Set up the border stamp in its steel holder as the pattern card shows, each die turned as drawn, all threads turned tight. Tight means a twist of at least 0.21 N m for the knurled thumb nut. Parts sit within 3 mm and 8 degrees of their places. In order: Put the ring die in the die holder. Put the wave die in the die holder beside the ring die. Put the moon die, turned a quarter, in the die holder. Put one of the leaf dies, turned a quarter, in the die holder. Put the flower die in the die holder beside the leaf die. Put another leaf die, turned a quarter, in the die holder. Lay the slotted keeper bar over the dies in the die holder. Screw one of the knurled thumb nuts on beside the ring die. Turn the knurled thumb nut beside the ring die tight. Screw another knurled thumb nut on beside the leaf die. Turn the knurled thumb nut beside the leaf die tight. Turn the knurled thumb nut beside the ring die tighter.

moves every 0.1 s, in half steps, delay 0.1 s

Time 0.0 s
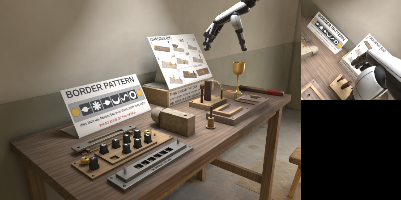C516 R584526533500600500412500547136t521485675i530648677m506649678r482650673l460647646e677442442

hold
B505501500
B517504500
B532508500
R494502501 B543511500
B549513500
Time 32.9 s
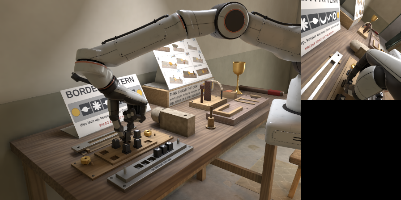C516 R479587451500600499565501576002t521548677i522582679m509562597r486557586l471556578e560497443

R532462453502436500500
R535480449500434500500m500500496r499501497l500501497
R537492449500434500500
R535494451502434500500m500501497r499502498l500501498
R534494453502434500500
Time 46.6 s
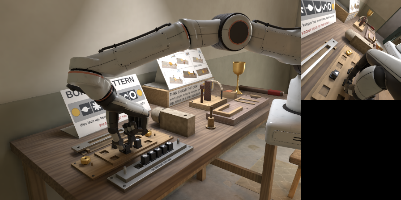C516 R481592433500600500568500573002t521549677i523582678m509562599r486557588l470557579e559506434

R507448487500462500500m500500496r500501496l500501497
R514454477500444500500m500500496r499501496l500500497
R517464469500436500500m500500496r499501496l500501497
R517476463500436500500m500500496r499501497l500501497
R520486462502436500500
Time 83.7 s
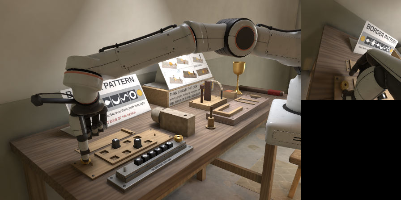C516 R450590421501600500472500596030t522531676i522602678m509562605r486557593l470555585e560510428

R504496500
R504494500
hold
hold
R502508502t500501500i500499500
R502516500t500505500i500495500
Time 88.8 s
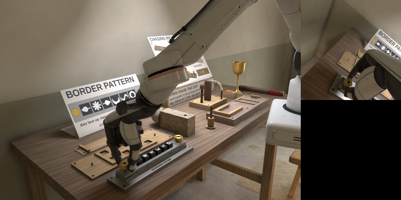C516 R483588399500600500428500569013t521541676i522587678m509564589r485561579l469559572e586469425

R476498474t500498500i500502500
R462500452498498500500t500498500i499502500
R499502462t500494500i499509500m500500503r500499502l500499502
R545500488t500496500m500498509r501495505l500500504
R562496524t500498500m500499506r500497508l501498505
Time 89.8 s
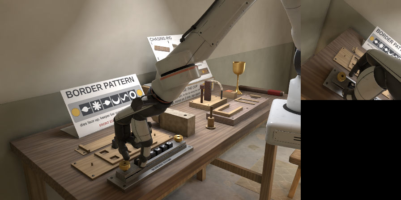C516 R489588404499600500427500568023t521535676i521598678m509562603r486557589l469556582e590464428

R439500482r500500503
R448498455r500500503
R468496437t510507500
R494496437t513515499
R534498461t504506499
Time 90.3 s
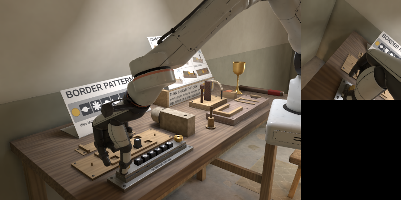C516 R477589397501600500427501568027t519531677i522597678m509561605r486557593l469556584e582474424

R559496487t500501500
R564496522
R556498547
R538502568t499499500
R509500561i500489498
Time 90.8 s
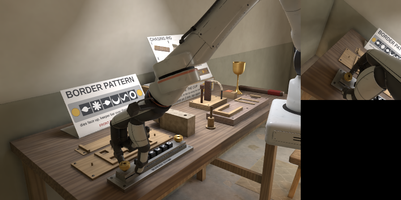C516 R489589399500600500427500568024t522536676i521601678m509562605r486557593l469556584e589466425

R470498542i500497500
R446500515i500499500
R440498480i500501500
R448498455
R468496437t509507500
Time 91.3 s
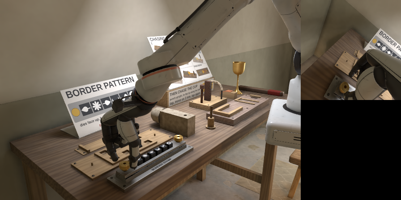C516 R480589402502600500427501569032t511526677i522597678m509562605r486557593l469556584e584469427

R493496439t511515499
R534498461t503506500
R559496487t500501500
R564496522t498498500
R556498547
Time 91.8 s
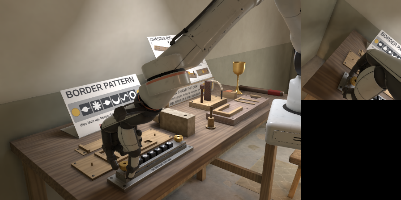C516 R484588392499600500427500569022t522537677i522600678m509562605r486557593l469556584e585471422

R538504566i498492499
R509500561i499489499
R468498541i500497500
R444498515
R440500480i500501500
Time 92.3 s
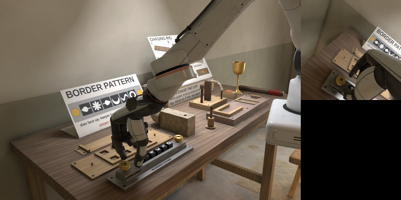C516 R485589406500600500427500569022t521536676i521597678m509562605r486557593l469556584e588465429

R448498455
R468496437t510507500
R495496439t513515500
R534498461t504506500
R557496487t500501500
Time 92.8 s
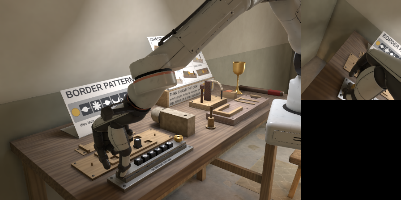C516 R478589393501600500427500569021t523537677i522598678m509562605r486557593l469556584e582475422

R564496520t498498500
R556498547
R538502566i499492499
R513500561i500488499
R497498538i500497500
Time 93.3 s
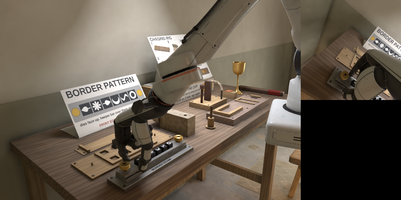C516 R490589401499600500427500568024t522536677i521600678m509562605r486557593l469556584e590465427

R499500514
Ri500501500
hold
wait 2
R500498502
hold
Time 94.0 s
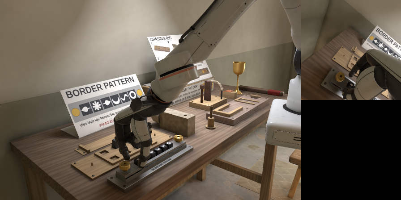C516 R489589405500600500427500569022t522536677i522597678m509562605r486557593l469556584e590464429

hold
hold
R474498504
R446498503
R438500480
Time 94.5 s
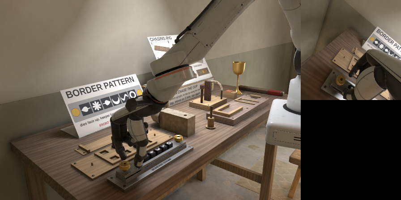C516 R485589406500600500427500569023t522536677i522597678m509562605r486557593l469556584e588465429

R448498455
R468496437t510508500
R494494437t513516499
R534498459t504507499
R557496487t500501500
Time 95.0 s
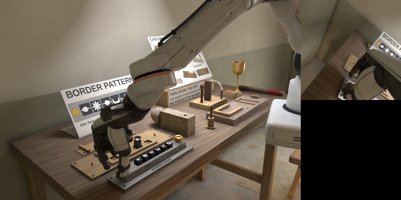C516 R478589393501600500427500569021t523537676i522597678m509562605r486557593l469556584e582475422

R564496522t498498500
R556498547
R538502566
R507500561i499489498
R468498541i500497499
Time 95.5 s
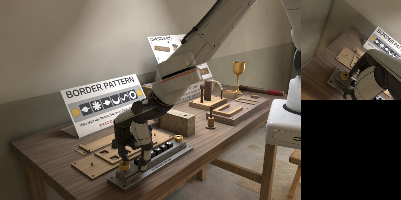C516 R490589401499600500427500568023t522536676i522599678m509562605r486557593l469556584e590465427

R446498515i500499500
R440498480
R446498455
R468496437t510507500
R494496437t513515500
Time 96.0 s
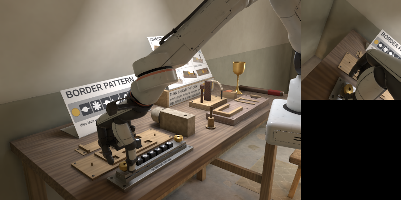C516 R477589399501600500427501568032t517526677i522597678m509562605r486557593l469556584e583472426

R534500461t504507500
R557498487t500501500
R564494522t498499500
R556496547t498498500
R538502566
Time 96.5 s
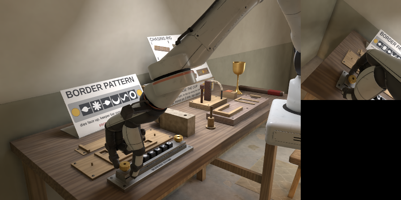C516 R486589395499600500427499568026t522537677i522606679m509562605r486557593l469556584e587469423

R509500561i499489498
R468498541i499497500
R444498517i499500500
R440500480i500501500
R448498455
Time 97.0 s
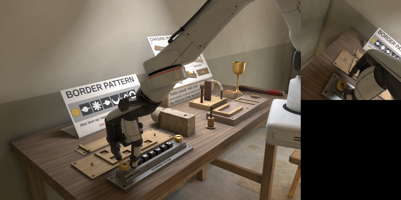C516 R483589405500600500427501569023t521535677i521597678m509562605r486557593l469556584e586467428

R468496437t510508500
R493496439t512515499
R534498461t503506499
R558496485t500501500
R564496520t498498500
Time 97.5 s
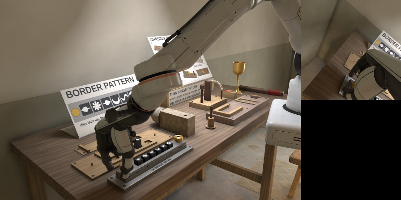C516 R479589392501600500427500569021t523537676i521597678m509562605r486557593l469556584e583474422

R556498547
R538502568t499499500i499493499
R508500563i500489499
R470498543i500497500
R444498515
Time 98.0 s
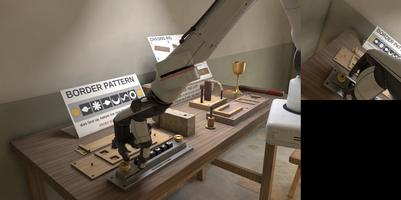C516 R488589405500600500427500569022t521536677i521597678m509562605r486557593l469556584e589464428

R440498480i500501500
R448498455
R468496437t510507500
R494496437t514515499
R532500461t504507499
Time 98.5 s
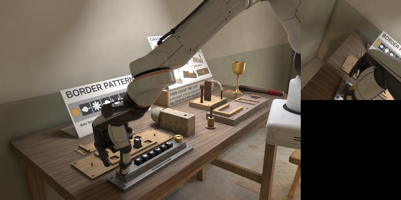C516 R476589397501600500427501568027t519531677i522597678m509562605r486557593l469556584e582474424

R557496487t500501500
R564494520t498499500
R556498547t498498500
R538504566i499493499
R513500561i499489498
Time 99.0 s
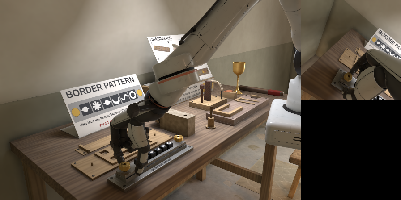C516 R489589399500600500427500568024t522536676i522602679m509562605r486557593l469556584e588467425

R496496540i500497499
R499498514
Ri500501500
hold
R498498502
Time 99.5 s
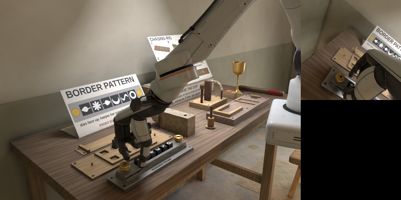C516 R489589405500600500427500569022t522536676i522597678m509562605r486557593l469556584e590464429

R473498506
R449498503
R441498481500502500500
R450498453
R468496435t510507500
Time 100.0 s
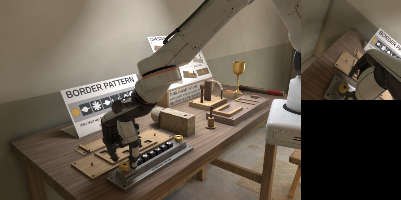C516 R481589404501600500428501569028t513530676i522597678m509562605r486557593l469556584e584469427

R494494437t513515500
R534498461t504506500
R557496487t500501500
R564496522t498498500
R556498547
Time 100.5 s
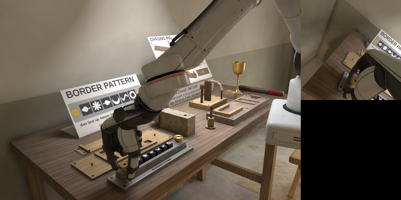C516 R483589392500600500428500569021t523538677i522597678m509562605r486557593l469556584e585472422

R540502566i499492499
R509498561i500489499
R468498543i500497500
R444500515i499500500
R440498480i500501500
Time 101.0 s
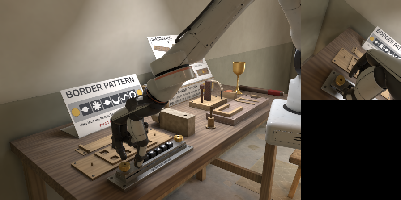C516 R487589405500600500428500569022t522536677i522596678m509562605r486557593l469556584e588465429

R448498455
R468496437t510507500
R494496437t513515499
R534498461t504506499
R559496487t499501500
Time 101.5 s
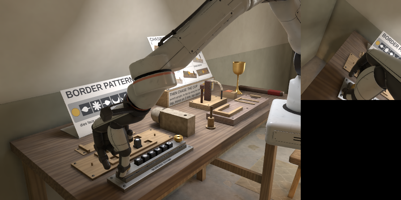C516 R477589394501600500428500569022t522536677i522597678m509562605r486557593l469556584e582475422

R564496520t498498500
R556498545
R540502568t499499500i498492499
R508498563i499488498
R468498541i500497499
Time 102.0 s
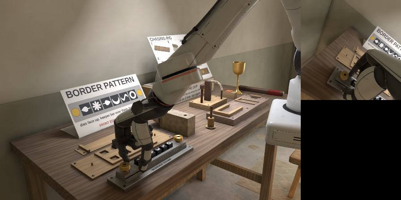C516 R490589401499600500428500569024t522536676i522599678m509562605r486557593l469556584e590465427

R444500515
R439500482i500501500
R448498455i500501501
R468496437t510507500
R494496437t513515499
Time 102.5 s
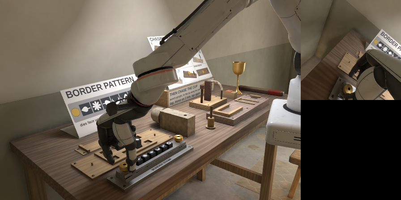C516 R477589399501600500428501569032t516526677i522597678m509562605r486557593l469556584e583472426

R534498459t504507500
R557496487t500501500
R564494522t498498500
R558498547
R538502566i499492498
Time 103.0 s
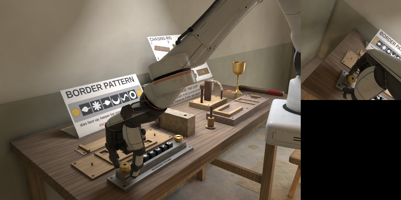C516 R487588395499600500427499569027t522536676i522607680m509562605r486557593l469556584e587469423

R511500559i499489498
R499498538i499497499
R499498514i499500500
hold
hold
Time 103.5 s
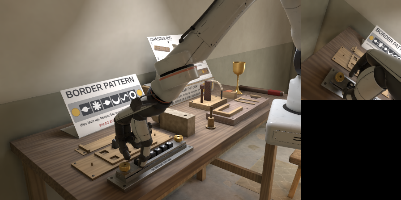C516 R489589405500600500428500569022t522536676i521597678m509562605r486557593l469556584e590464429

R475498506
R447498505
R437500482
R446500453500498500500
R468496435t510506500
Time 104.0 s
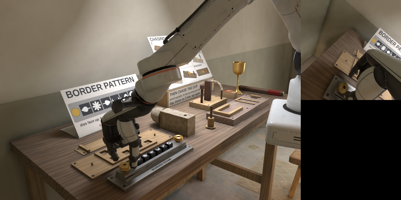C516 R480589403502600500428501569031t510527676i521597678m509562605r486557593l469556584e584469427

R494494437t514515500
R534498461t504507499
R557498487t500501500
R564496522t498498500
R558496547
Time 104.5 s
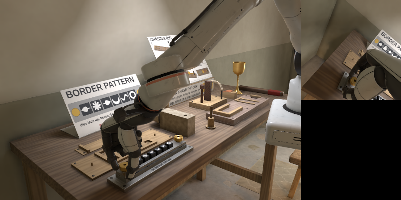C516 R484589393500600500427500568022t523537676i522600678m509562605r486557593l469556584e585472422

R538502566i500492499
R507498561i500489499
R468498541i500497500
R446498515i500499500
R442500481i500501500
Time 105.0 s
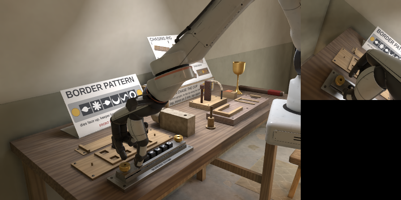C516 R485589406500600500427500569022t522536676i521596678m509562605r486557593l469556584e588465429

R448498455
R468496437t509507500
R492496437t513514500
R532498461t504507500
R559496487t500501500
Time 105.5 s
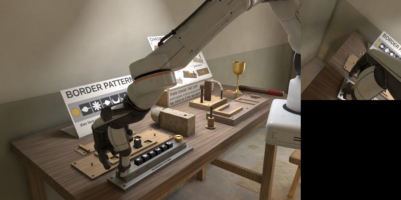C516 R477589394501600500427501569023t522536677i522597678m509562605r486557593l469556584e582475422

R566496520t498499500
R556498545t498498500
R538502568i499492499
R511498559500500498500i499489499
R487498529500484498500i500497500
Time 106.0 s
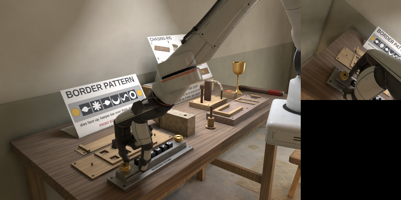C516 R490589402500600500427500568023t522536677i522598678m509562605r486557593l469556584e590465427

R480500494500466498500i500499500
R480500482502460500500
R482500480500462502500
R484498482500466502500
R485498487500472500500
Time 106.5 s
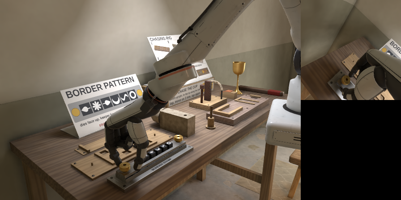C516 R485589401501600501411500546022t522536677i522597678m509562605r486557593l469556584e590463430

R493498493498486500500
R500498498498496502500
hold
hold
Rt500504500i500496500
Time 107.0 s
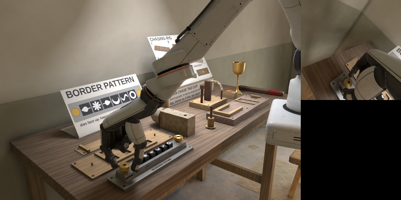C516 R483589399500600501406500534022t522536677i522597678m509562605r486557593l469556584e589463431

R502498500498500502500t500506500i500494500
Ri500494500
R502496500t500505500i500493500
Rt499500500i500493500
Ri501493500
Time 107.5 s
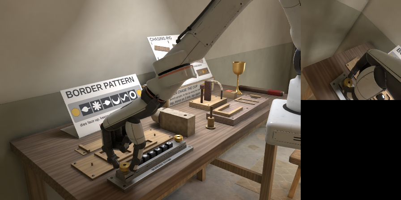C516 R483589399500600500406500534013t521541677i522589679m509562605r486557593l469556584e590463432

Rt501509498i501492498
Rt502525493i503479492m500500496r500500497l501500497
Rt504538486i506467485r500500496l501501496
R502498500t504540485i507464484m500500495r500500496
Ri505463483m500500495r500500496l501501496
Rt508539485r500500496
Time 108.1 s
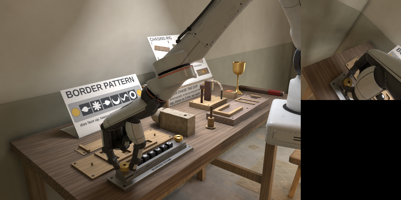C516 R483589399500600500406500534010t520543676i528586678m509562602r486557590l470556581e589463432

Rt510539485i506464484m500500496r500501496l501501497
Rm500500496r500501496l500501497
hold
Rm500500496r500501496l500501497
Rt509539485m500500496l500501497
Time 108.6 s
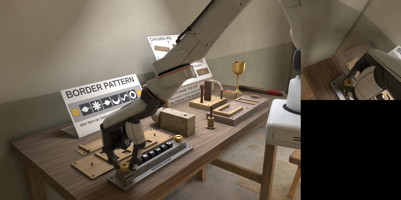C516 R483589399500600500406500534010t519543676i524586678m509562594r486558584l470558576e589463432

hold
Rt510539485m500501497r499502498
R502498502500508500500
R502496502500516500500
R502496500500518500500
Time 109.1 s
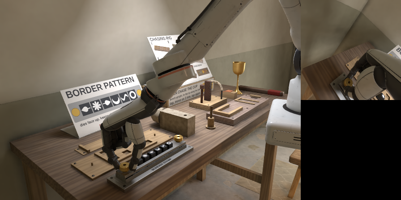C516 R483589399500600500407500536010t519543676i525586678m509563589r486560580l469559573e589463431

R502498500500518500500t511539485m500501500r500501499
R502498502500518500500
R502496502500518500500
R502496500500518500500
R502498500500518500500
